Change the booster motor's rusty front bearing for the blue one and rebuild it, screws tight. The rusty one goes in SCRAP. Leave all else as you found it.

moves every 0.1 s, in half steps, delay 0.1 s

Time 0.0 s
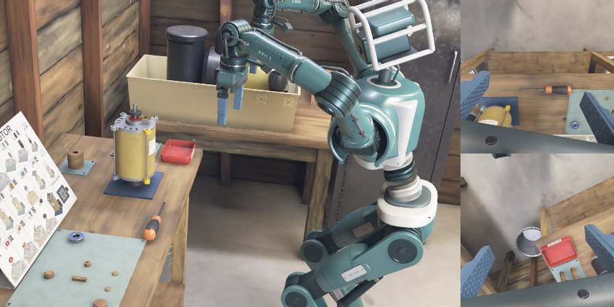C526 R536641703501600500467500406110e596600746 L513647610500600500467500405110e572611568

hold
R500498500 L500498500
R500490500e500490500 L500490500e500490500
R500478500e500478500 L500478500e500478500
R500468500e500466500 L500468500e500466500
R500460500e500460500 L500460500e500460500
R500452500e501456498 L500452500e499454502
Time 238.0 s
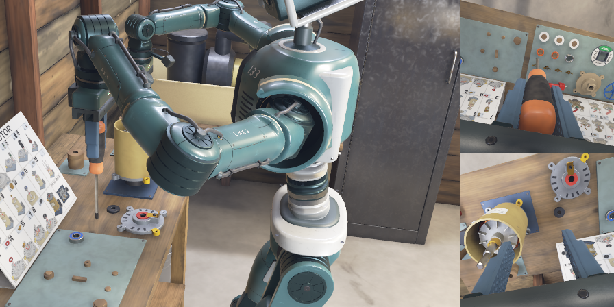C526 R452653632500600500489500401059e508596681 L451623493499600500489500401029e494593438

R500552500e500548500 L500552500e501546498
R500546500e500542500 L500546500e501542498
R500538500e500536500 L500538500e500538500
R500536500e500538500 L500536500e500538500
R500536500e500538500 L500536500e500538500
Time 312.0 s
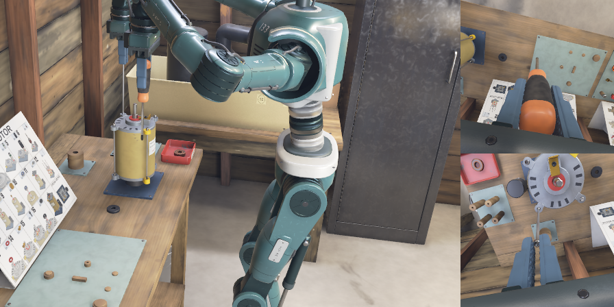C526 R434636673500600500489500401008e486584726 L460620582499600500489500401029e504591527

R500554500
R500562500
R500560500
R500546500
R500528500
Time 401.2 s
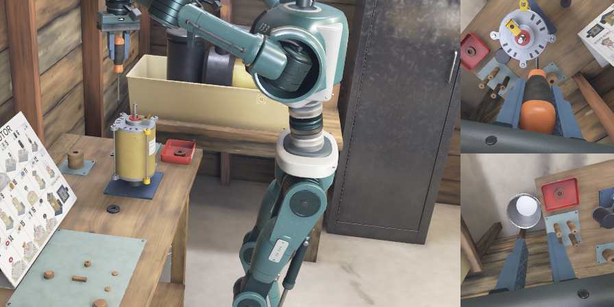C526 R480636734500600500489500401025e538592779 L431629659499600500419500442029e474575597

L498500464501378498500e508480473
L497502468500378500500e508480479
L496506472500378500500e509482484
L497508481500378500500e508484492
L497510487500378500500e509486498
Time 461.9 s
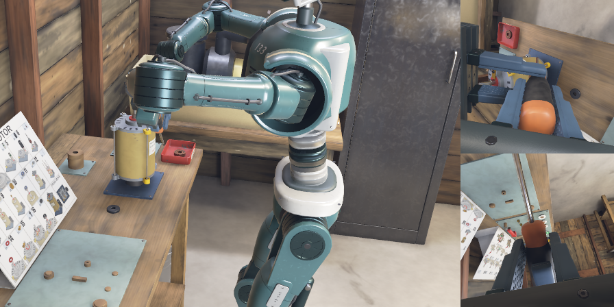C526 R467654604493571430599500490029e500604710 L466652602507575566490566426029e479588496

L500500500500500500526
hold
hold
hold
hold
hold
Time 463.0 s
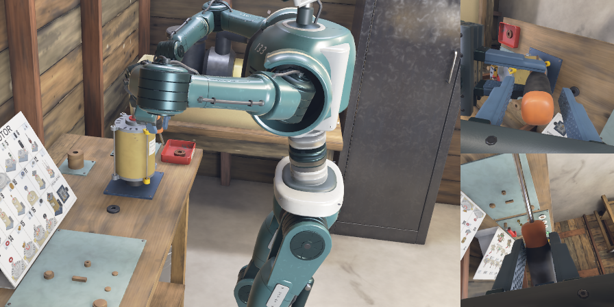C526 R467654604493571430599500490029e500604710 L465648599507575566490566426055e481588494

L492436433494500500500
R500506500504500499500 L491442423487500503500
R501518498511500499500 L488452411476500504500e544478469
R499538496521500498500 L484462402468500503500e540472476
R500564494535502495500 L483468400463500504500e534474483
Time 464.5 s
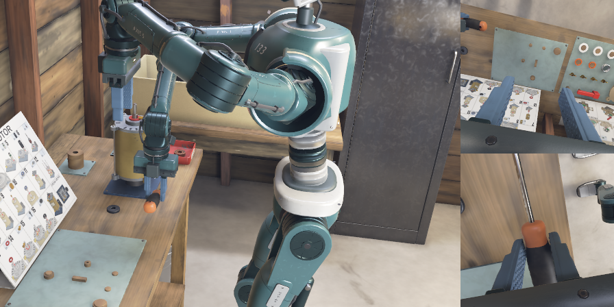C526 R467709600501600500599499488029e476613664 L456618533500600502489502401055e505577477

R500574500
R500558500
R500542500
R500532500
R500520500
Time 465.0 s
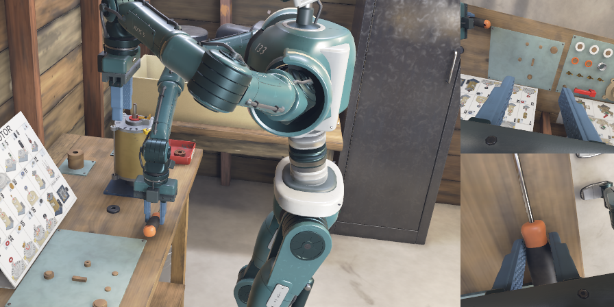C526 R467725600500600500599500488029e478625659 L456618532500600501489501401055e505577477

hold
R500500500500500500531
hold
hold
hold
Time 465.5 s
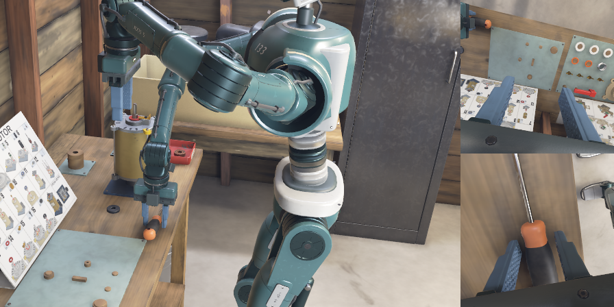C526 R468727600500600500599500488046e479627659 L456618532500600501489501401055e505577477

hold
hold
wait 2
R500488500
R500474500
R498450501
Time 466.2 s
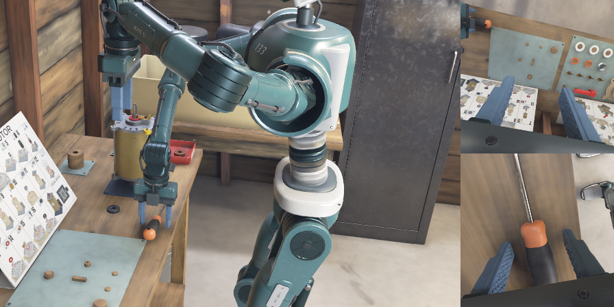C526 R468726600500600500599500488060e479627659 L456618532500600501489501401055e505577477

R498430501500504500496e489450516
R488424507500518500500e492446523
R477434514500532500500e495456524
R465458519500546500500e500476523
R458480523500558500500e501492517
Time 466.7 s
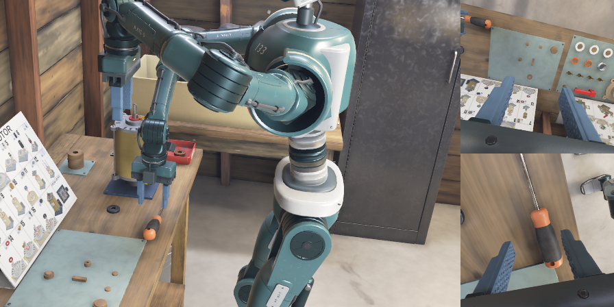C526 R465710601500600500597500476056e477616664 L456618532500600501489501401055e505577477

R453494528500566500500e503502518
R452498530500566500500e503504513
R454500529500566500500
R453500528499566502500
R453500528499566502500
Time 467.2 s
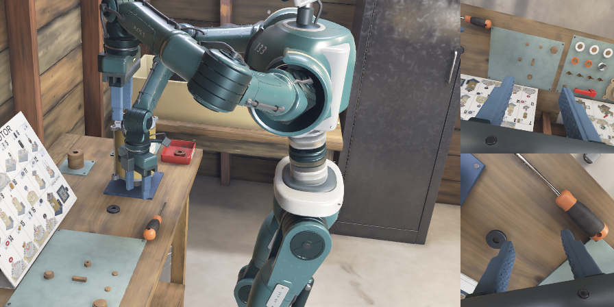C526 R453707608500600500569500427056e477615668 L456618532500600501489501401055e505577477

R453500528499566502500
R453502526500566500500e502504501
R453504526500564500500e499504496
R457516525499560502500
R464528523501552502500
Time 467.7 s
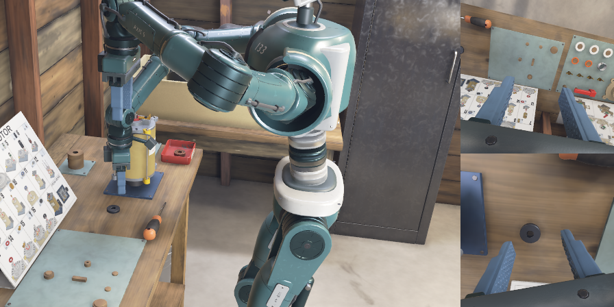C526 R440707615501600500515500401056e478617669 L456618532500600501489501401055e505577477

R477532514502532501500
R491528504500512500500
R498516501
R500506500
hold
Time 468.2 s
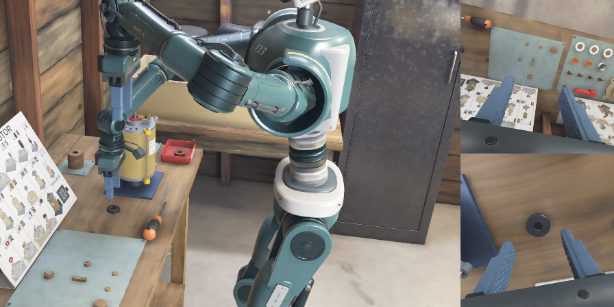C526 R435714619500600500489500401056e478623667 L456618532500600501489501401055e505577477

hold
R500508500
R500518500
R501532498
R502540499
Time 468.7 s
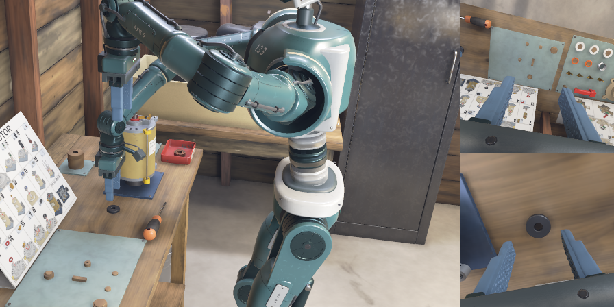C526 R435716619500600500489500401056e479624667 L456618532500600501489501401055e505577477

R502544499
R500542500
R500534500
R500522500e504510487
R500512500
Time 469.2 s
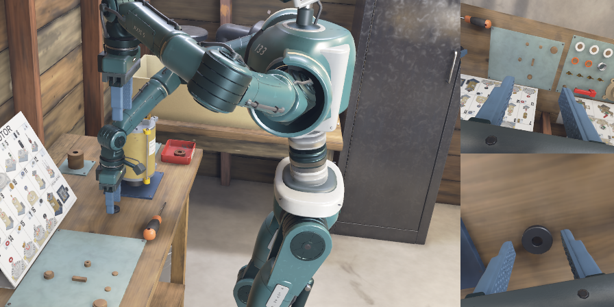C526 R435726618500600500489500401056e480631662 L456618532500600501489501401055e505577477

hold
hold
R500498500500500500460
R500498500500500500460
R500500500500500500460
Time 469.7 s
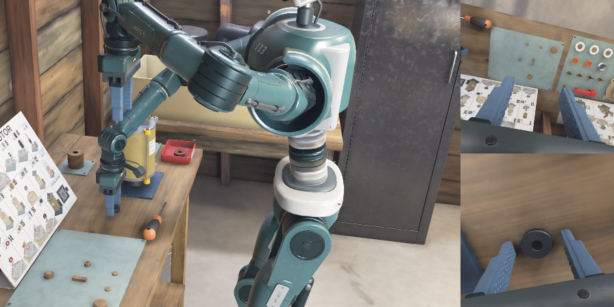C526 R435728618500600500489500401053e481632661 L456618532500600501489501401055e505577477

R500500500500500500460
R500500500500500500490
R500500500500500500490
R500500500500500500490
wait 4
R500490500
R500474500
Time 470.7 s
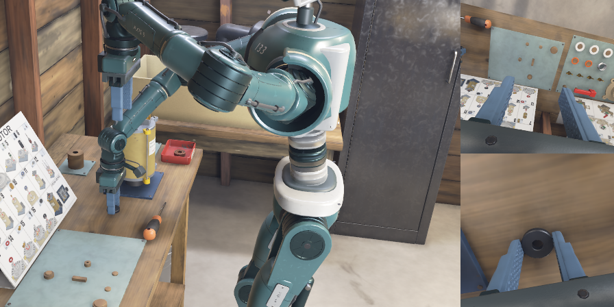C526 R435728618500600500489500401036e481632661 L456618532500600501489501401055e505577477

R498448499
R500426500
R499408502e487436532
R499400502e493430533
R500396500e494434527
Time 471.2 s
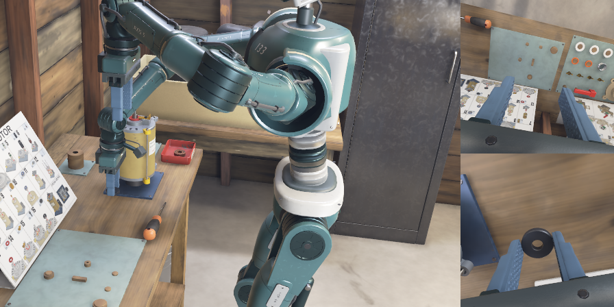C526 R435710618500600500490500401036e478621668 L456618532500600501489501401055e505577477

R500396500e497436524
R502396501e502438523
R500396500e503440519
R500396500e506440516
R500398500
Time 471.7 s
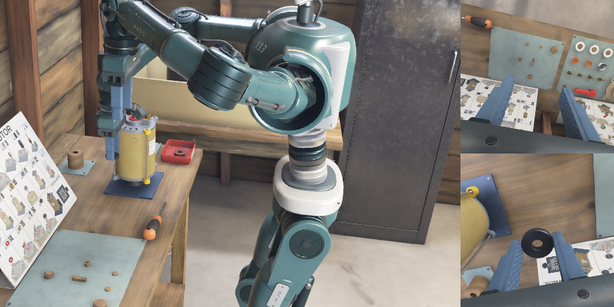C526 R435682618500600500490500401036e478604674 L456618532500600501489501401055e505576477

R499396502
R502396509
R510408532500502500500
R517424557e527458551
R523452579e539466569
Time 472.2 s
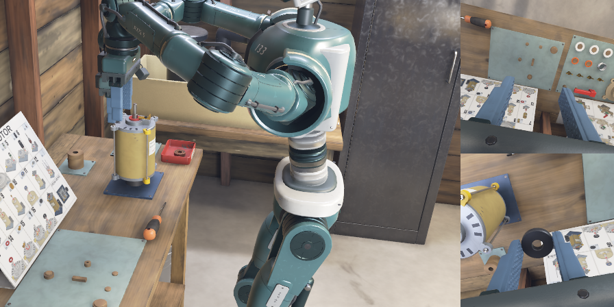C526 R437656623499600500489500401036e481591680 L456618532500600501489501401055e505577477

R528478593501500498500
R528494599
R528498601
R527500595
R525500582
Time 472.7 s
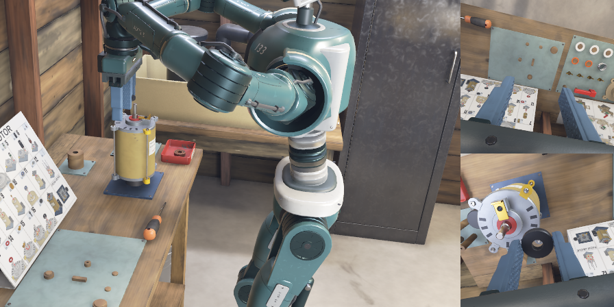C526 R443651648500600500489500401036e493587700 L456618532500600501489501401055e505577477

R517500559e534498535
R511500536
R506500516
hold
hold
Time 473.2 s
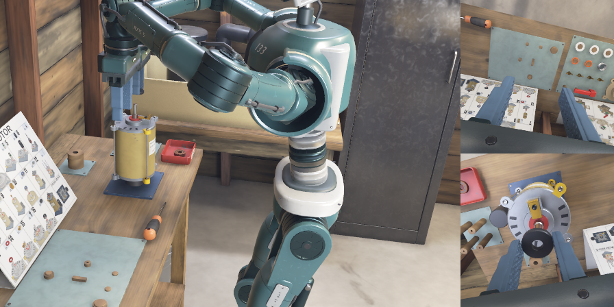C526 R447651659500600500489500401036e501588709 L456618532500600501489501401055e505577477

hold
R496508501
R494518500
R491530502
R491536502
R494532500
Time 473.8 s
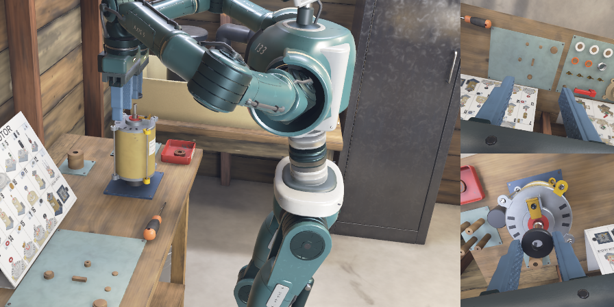C526 R445656659500600500489500401036e500589709 L456618532500600501489501401055e505577477

R496522499
R500518500
R500514500
R500508500
hold
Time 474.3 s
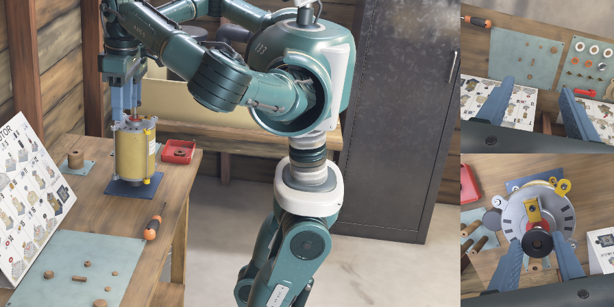C526 R445661659500600500489500401036e499592708 L456618532500600501489501401055e505577477

hold
R500500500
hold
hold
hold
R499502502
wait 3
R500512500
R500524500
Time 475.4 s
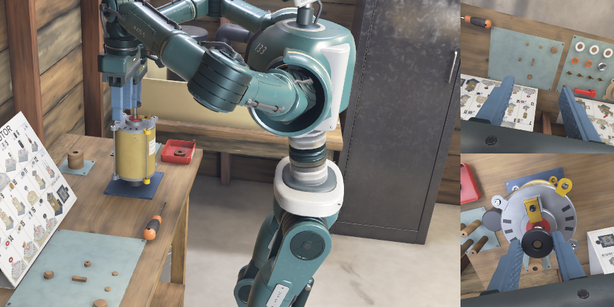C526 R445662659500600500489500401036e499593709 L456618532500600501489501401055e505577477

R500528500
R500524500
R500522500
R500518500
R500510500
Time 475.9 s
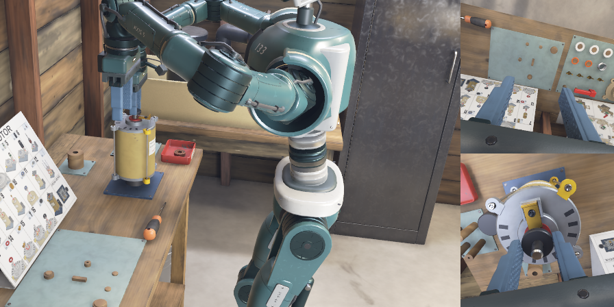C526 R445668659500600500489500401036e498596708 L456618532500600501489501401055e505577477

hold
R502508501500500500500 L498500501498500499500
hold
hold
hold
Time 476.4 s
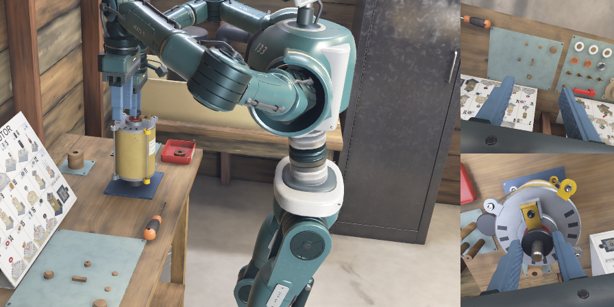C526 R445668659499600500489500401036e498596708 L456618532500600500489500401055e505577477

R499508502500500500519
Re499494498
R500504500 L500500500
hold
hold
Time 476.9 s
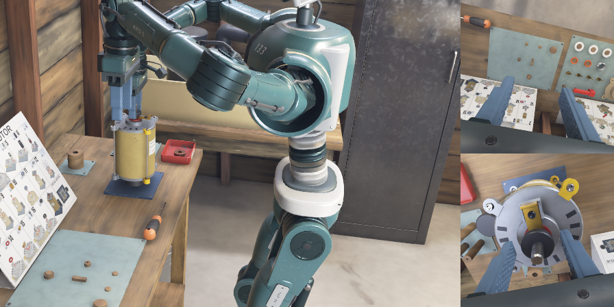C526 R444669659499600500489500401055e498595708 L456618532500600500489500401055e505577477

hold
R499494502
R500484500
R500466500
R502446501
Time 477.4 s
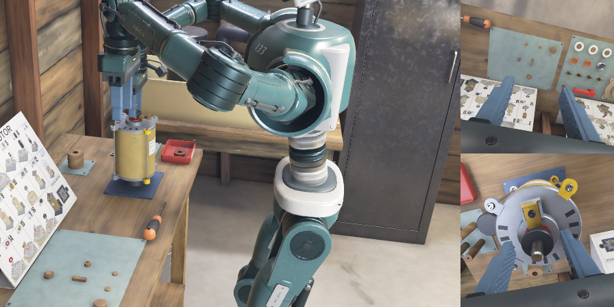C526 R445668659499600500489500401055e498594708 L456618532500600500489500401055e505577477

R511428499500500500524
R526418497
R543418494
R560426492501500498500e536466520
R567436492499500498500e536468519
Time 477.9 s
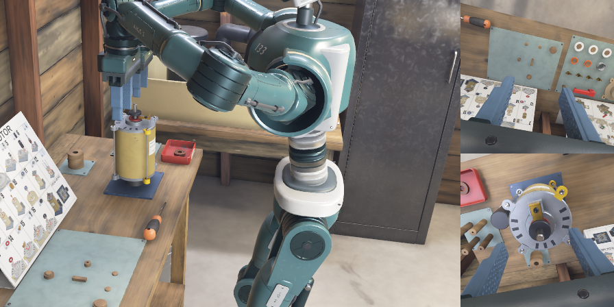C526 R450649659499600500489500401079e503588711 L456618532500600500489500401055e505577477

R562446493
R550460493
R535474495
R519486497
hold
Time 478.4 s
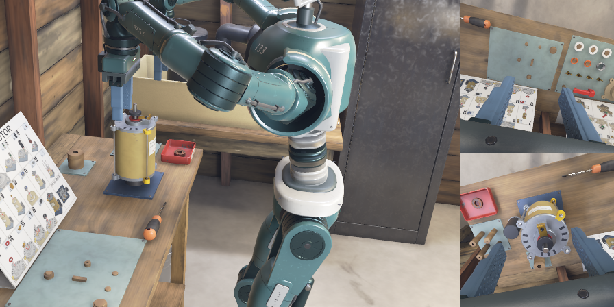C526 R464637657499600500489500401079e511582716 L456618532500600500489500401055e505577477

hold
hold
hold
hold
hold
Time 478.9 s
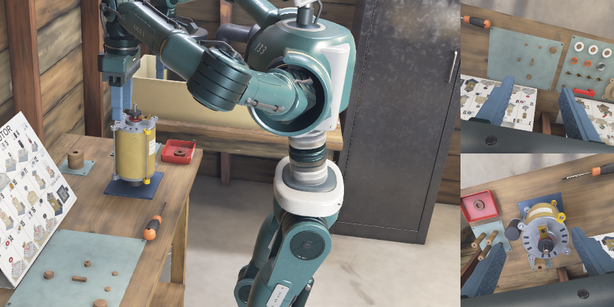C526 R465636657500600500489500401079e511582716 L456618532500600500489500401055e505577477

hold
hold
hold
hold
hold
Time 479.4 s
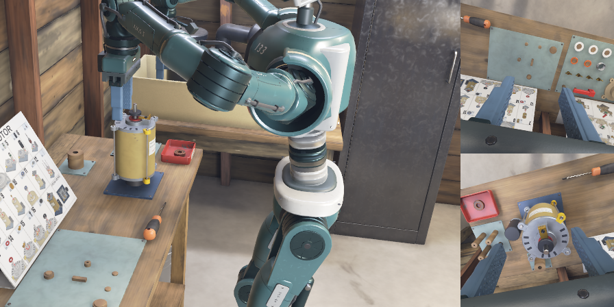C526 R465636657500600500489500401079e511582716 L456618532500600500489500401055e505577477

done
